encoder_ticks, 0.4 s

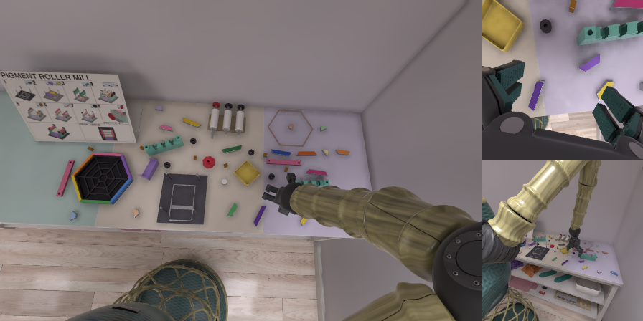R joints 143 25 -5 129 -93 -14 84, 581 -368 117, 18 -3 -98, -23 -97 -2, 112. Torso joints 691. Base. Camera 367 -207 1000, 36 2 -93, 19 -98 5
3675,2334,1989,3515,990,1888,2998,112,691,0,0,2048

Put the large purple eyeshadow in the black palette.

3666,2415,2087,3534,1077,1747,2952,112,693,0,0,2048
